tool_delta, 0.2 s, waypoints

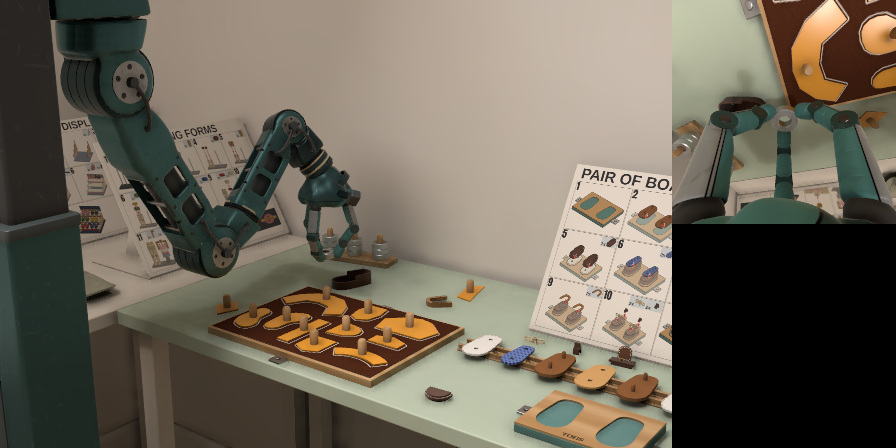R -26 498 1616, 0 100 1, -100 0 -9, 27, tips 0 -20 152, 20 11 152, -20 11 152. Base. Camera 1349, 0 27 96, 100 1 0

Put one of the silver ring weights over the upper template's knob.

R543504515499501509485t500512495i487492494m513492494 B500500500
